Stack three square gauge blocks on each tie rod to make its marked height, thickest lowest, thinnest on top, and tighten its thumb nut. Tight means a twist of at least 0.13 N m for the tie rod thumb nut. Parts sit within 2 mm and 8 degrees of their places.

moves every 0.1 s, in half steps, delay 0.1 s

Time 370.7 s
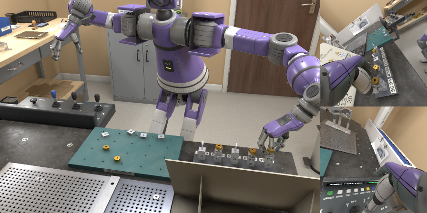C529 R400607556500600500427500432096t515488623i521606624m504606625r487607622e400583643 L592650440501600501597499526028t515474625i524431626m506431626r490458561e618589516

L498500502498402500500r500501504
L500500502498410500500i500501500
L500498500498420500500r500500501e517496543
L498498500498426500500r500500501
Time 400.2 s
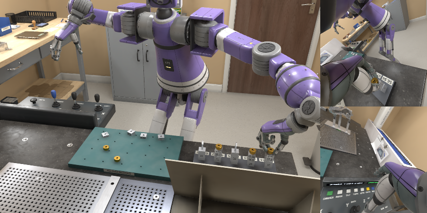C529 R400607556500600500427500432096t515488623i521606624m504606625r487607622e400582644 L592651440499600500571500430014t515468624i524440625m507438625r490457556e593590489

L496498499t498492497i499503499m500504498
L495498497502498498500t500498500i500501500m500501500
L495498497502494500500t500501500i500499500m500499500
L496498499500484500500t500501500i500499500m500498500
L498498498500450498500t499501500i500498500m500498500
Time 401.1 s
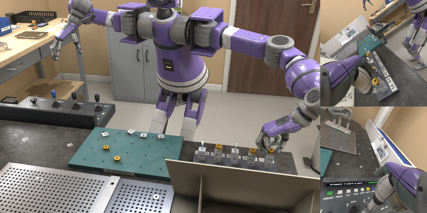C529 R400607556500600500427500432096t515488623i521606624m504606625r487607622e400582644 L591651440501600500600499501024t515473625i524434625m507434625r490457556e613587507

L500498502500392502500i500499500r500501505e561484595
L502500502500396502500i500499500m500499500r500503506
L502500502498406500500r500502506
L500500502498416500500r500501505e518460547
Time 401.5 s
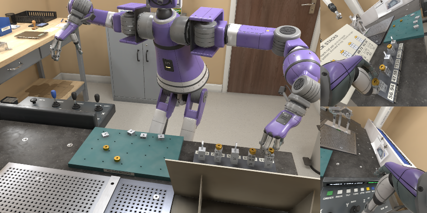C529 R400607556500600500427500432096t515488623i521606624m504606625r487607622e400582644 L592651440501600501570499571026t515474625i524433625m507433625r490460562e623583525

L498498500498432500500i500499500r500500504e505448522
L500500500498440500500
L498502500498444500500
L498496500498444500500
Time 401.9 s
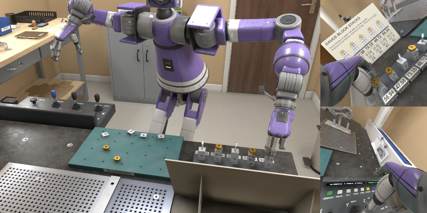C529 R400607556500600500427500432096t515488623i521606624m504606625r487607622e400582644 L591651440500600500530500595026t515474625i524432625m507433625r490460566e623574528

L500500500500440500500
L502500498500438500500
L500498498498448500500
L500498498498468500500
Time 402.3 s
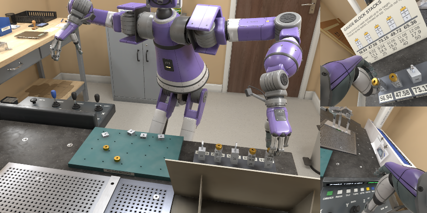C529 R400607556500600500427500432096t515488623i521606624m504606625r487607622e400582644 L591650440500600500488500599026t515474625i524432625m507433625r490460566e622574527

hold
hold
L500500500500502500500t500498500i500501500
L500502500500504500500t500494500i500504500m500504500
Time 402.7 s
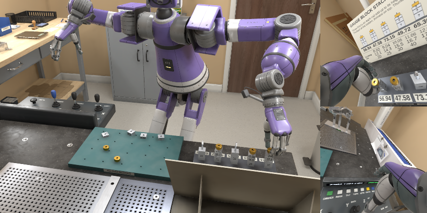C529 R400607556500600500427500432096t515488623i521606624m504606625r487607622e400582644 L591650440500600499483501599026t515474625i524432625m507433625r490460566e622574526

L502502502500504500500
L502502502500504500500t500495500i500505500m500504500
L502500500500506500500t500500499i499505500m500504500
L502502500500512500500i500505500m500504500
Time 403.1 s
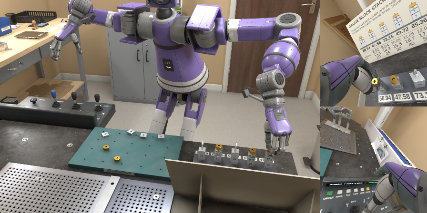C529 R400607556500600500427500432096t515488623i521606624m504606625r487607622e400582644 L591651440500600499487501599017t515470625i524438625m507437625r490460566e622574527

L500502500502528500500i500505500m500504500
L500502502502546500500t500498500i500501500m499500500
L500502502500552500500t501487497i499505498m499504498r500500499
L500500502500554502500t502476492i497510495m499509495r500500497
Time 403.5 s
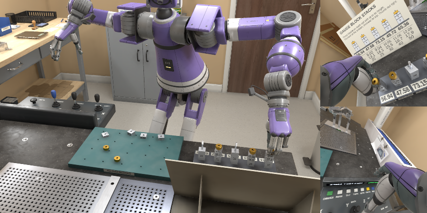C529 R400607556500600500427500432096t515488623i521606624m504606625r487607622e400582644 L592651440500600500517500599016t515469624i524439626m506439625r490460566e622572527

L500500500500554502500t503470488i497516494m500513494
L500500498500554500500i497516494m500513494r500500497e503528497
L500500498500554500500r500500497e503540495
L500500498500558500500e499546488
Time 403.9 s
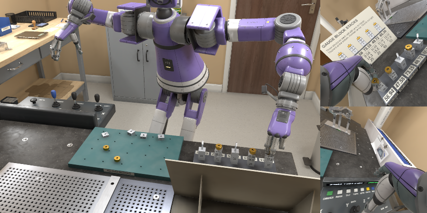C529 R400607556500600500427500432096t515488623i521606624m504606625r487607622e400582644 L592651440500600500555500584012t516467624i524440625m506440624r490460562e623577527

L500500500500574500500r500500497
L498500498500592500500r500499497
L498500498500602500500
L498500498500606500500
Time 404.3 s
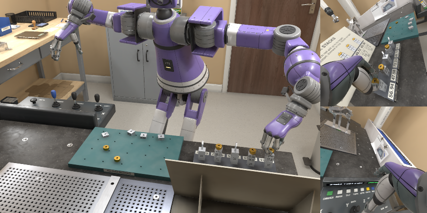C529 R400607556500600500427499432096t515488623i521606624m504606625r487607622e400582644 L592651440500600500594500534012t516467624i524440625m506440624r490459558e618585516

L498500498500610500500r500499498
L498500498500610500500e417524399
L498500498502608498500
L496498499502604498500t502472488r500499499
